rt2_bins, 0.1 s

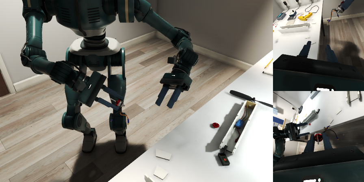R 555 206 160, 12 87 -49, 72 -41 -56, 27. L 513 370 126, 73 -46 -51, -67 -62 -40, 50. Camera 1127 288 631, -81 -2 -59, -3 100 0

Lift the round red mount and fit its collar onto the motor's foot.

0 124 129 139 132 118 132 255 125 144 124 123 134 140 139
